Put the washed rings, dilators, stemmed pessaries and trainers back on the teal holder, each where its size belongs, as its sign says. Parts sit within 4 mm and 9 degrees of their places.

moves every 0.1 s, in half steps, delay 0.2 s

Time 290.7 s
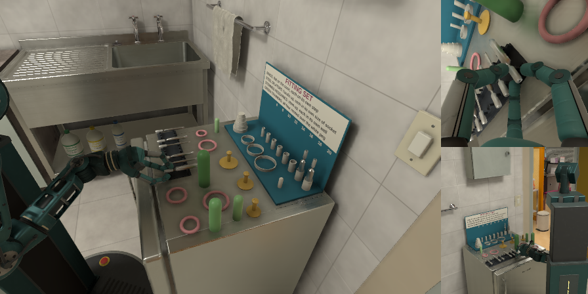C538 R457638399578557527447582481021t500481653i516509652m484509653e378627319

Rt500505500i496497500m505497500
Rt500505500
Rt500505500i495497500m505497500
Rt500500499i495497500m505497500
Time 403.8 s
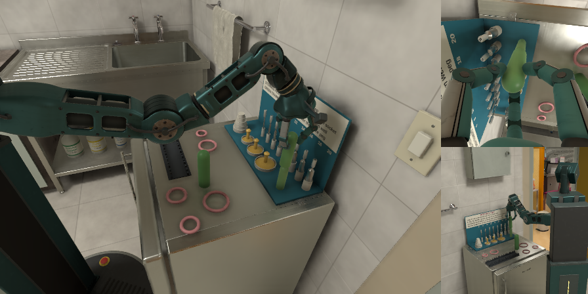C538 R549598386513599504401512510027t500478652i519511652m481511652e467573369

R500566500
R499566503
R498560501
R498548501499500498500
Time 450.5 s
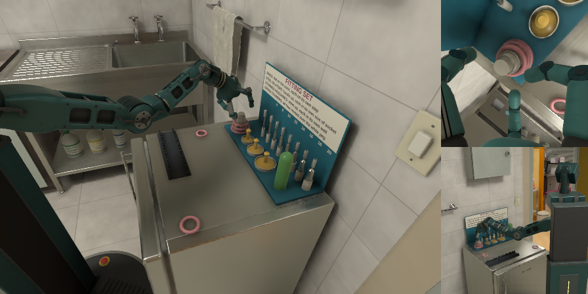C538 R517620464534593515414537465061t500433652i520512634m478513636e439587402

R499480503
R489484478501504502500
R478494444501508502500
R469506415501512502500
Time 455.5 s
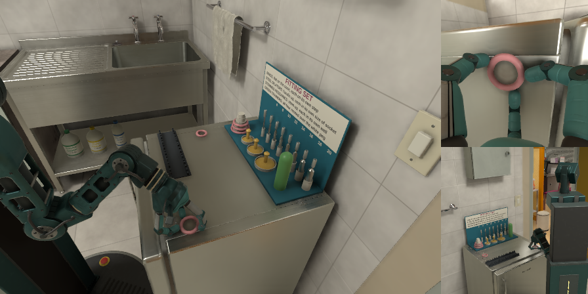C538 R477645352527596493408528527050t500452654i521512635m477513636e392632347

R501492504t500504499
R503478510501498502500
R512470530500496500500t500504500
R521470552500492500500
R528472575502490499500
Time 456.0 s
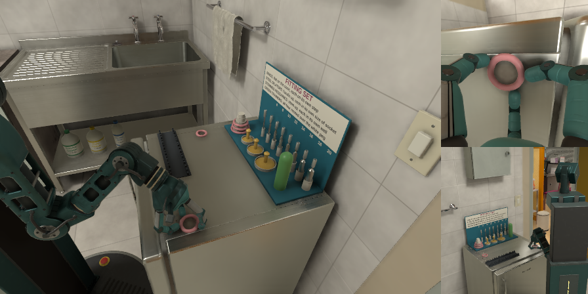C538 R477642353527596493408528527049t500452653i521512635m477513636e396632348

R534474588501488497500
R537474597501484497500
R538476599503484497500
R538478599503482497500
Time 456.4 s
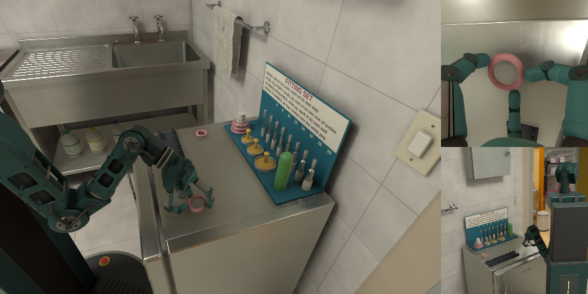C538 R483637370528596496406529519049t500452654i521512635m477513636e407630355

R538480599503482495500
R538480601503480495500
R538480599503480495500
R539480599505480494500
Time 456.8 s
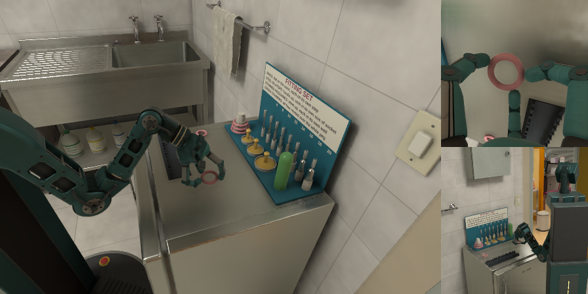C538 R491632391531595501405531508049t500452654i521512635m477513636e417625365

R539480599505480496500
R538480599505480496500
R538480599503480495500
R538478599503480495500
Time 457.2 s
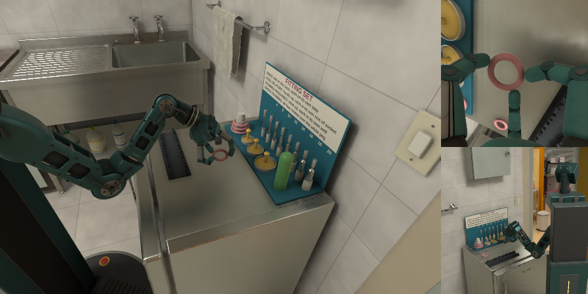C538 R500628413533594507406533494049t500452654i521512635m477513636e424619375

R538478599503480495500
R539480599505482494500
R540480601505482494500
R539480599503484497500
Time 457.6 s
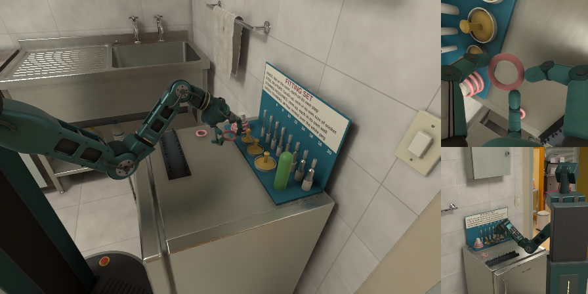C538 R508624434534593513409536481049t500452654i521512635m477513636e431609386

R537482597503484497500
R535488590503486495500
R531494578503488495500
R522500558503492497500
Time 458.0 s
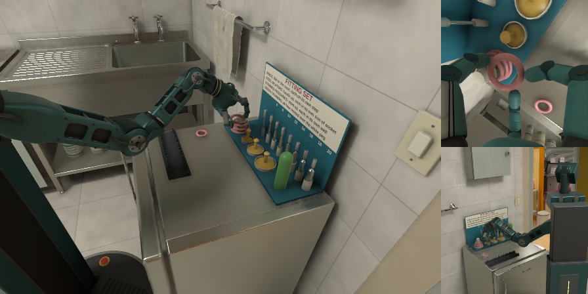C538 R515620455534592519412538471049t500452654i521512635m477513636e438595396

R515506539504494499500
R510506518
hold
R501500497499500498500
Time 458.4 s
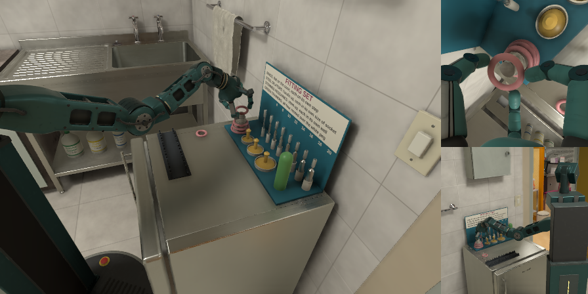C538 R520620467534591522414540467049t500452654i521512635m477513636e441587401

hold
hold
R500504500497500497500
R500510500494500495500
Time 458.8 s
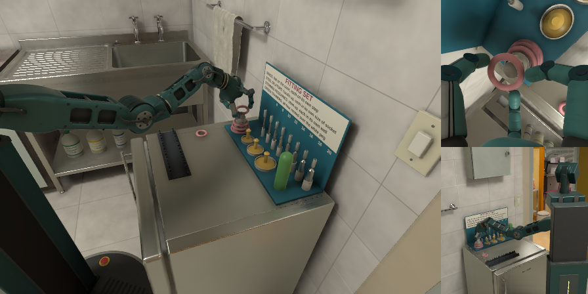C538 R520620467535591522415540467049t500452654i521512635m477513636e441587401

R498520501492500494500
R497530499492502496500
R498534501
R500530500
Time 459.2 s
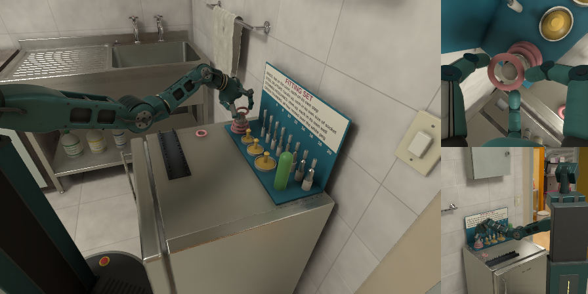C538 R520623467538591518416542465049t500452654i521512635m477513636e439587402

R500518500
hold
hold
hold
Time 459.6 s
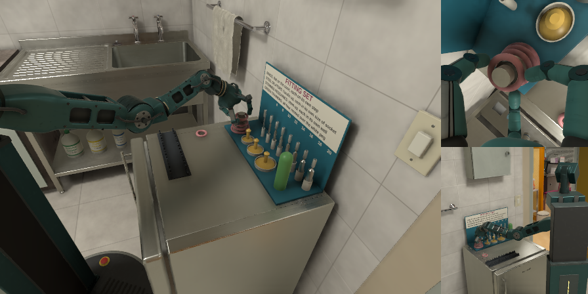C538 R520628467538591517416542465049t500452654i521512635m477513635e439587402

Rt500497499
hold
Ri498499499
Rt500501500
Rt500499500
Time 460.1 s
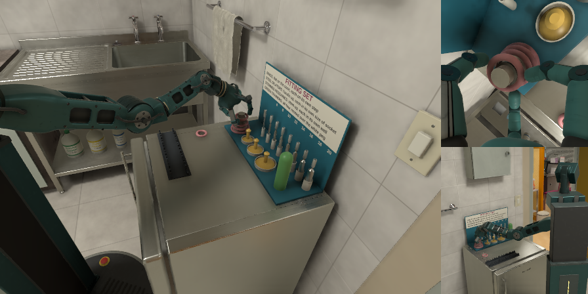C538 R520628467538591517416542465051t500449653i520512634m478513635e439587402

hold
hold
hold
hold
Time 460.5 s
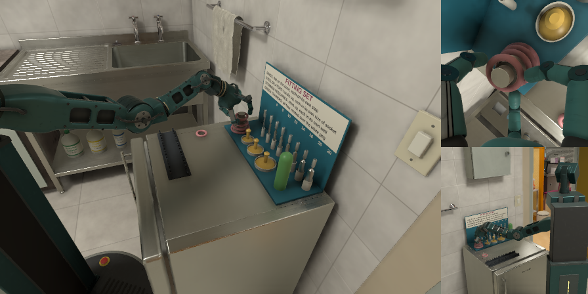C538 R520628467538591517416542465051t500448653i520512634m478513635e439587402

R495494497
R492486496
R493472498
R497460499
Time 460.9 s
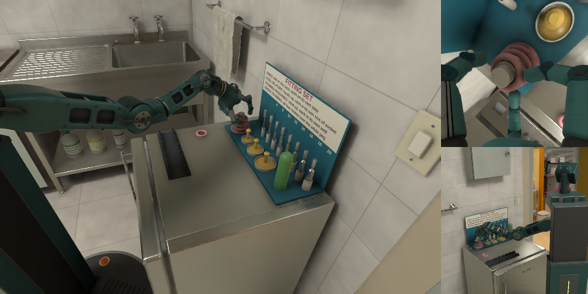C538 R519628466538591517416542465050t500448653i520511634m478513635e439589401

R500466500
R500484500
R500496500
hold
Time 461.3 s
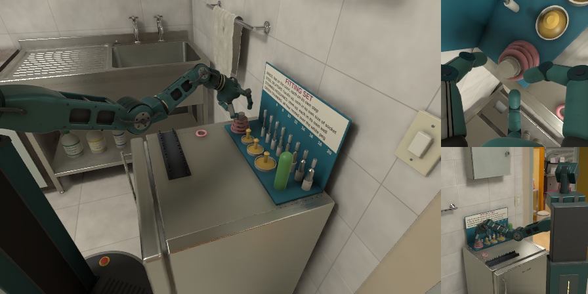C538 R519621466538591517416542465050t500448653i519511634m479512635e439588402

R500496500
R500488500
R500482500
hold
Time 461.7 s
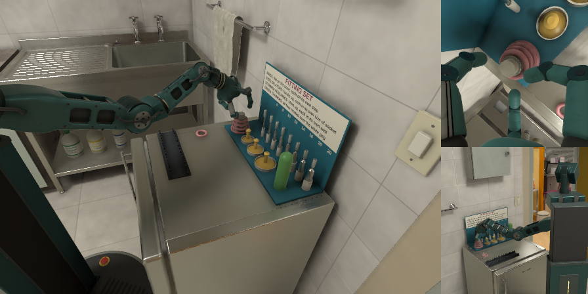C538 R519620466538591517416542465050t500448653i519511634m479512635e439587402

hold
hold
R489494497497498503500t500478499i512507507m490506506
R474488496494496508500t500484499
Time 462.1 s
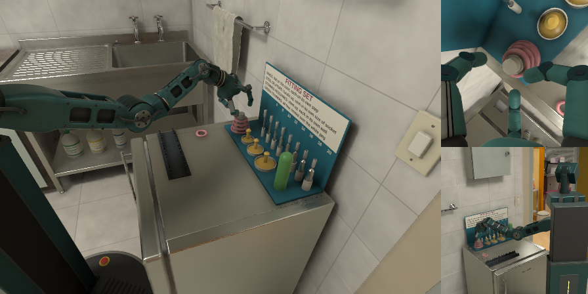C538 R519619466538591517416541465050t500447653i519511634m478512635e439587402

R455498495492494513500t500490499i510506506m492505505
R437514495491492519500t500499499
R424532492489492524500
R415542491486490528500t500501500
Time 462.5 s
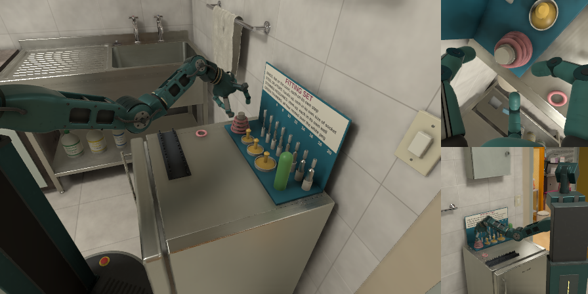C538 R510619465529595513414532460075t500433653i530518641m469518641e437589402

R413552492486490528500t500506500
R418554492487490525500t500511500
R429554493488492523500t500515500
R443552493489494518500t500515500
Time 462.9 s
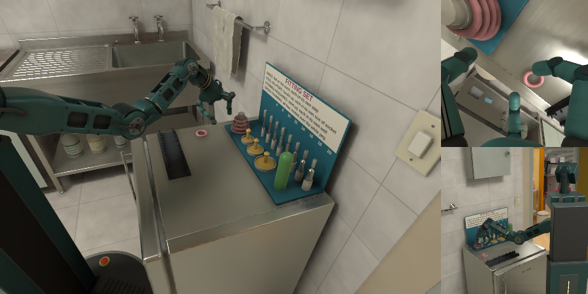C538 R491629463510599505413512452072t500438653i531518641m469518641e432595402

R463544495493496513500t500512500
R477536499497496509500t500512494
R491520499t500512489
Rt500506498i497498499m503498499
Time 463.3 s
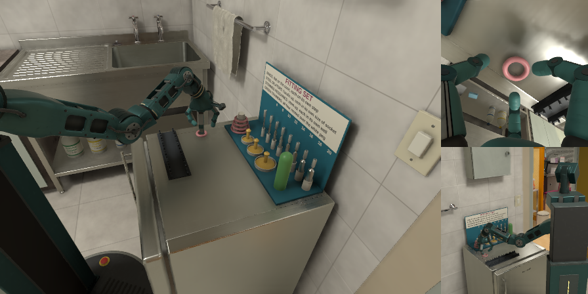C538 R482639462500600500415500448061t500455652i531518641m469518641e429598401

R500500500t500508502i490494496m510494496
Rt500501498i501500500m499500500
R500500500t500503495i499499499m501499499
R500506500t500499494i504502499m496502499
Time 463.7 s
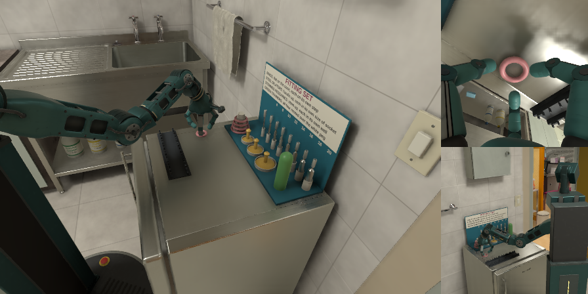C538 R482640462499600500415500448046t500465648i525514639m475514639e429598401

R500512500t500502493
R500516500498500501500
R500516500
R500514500
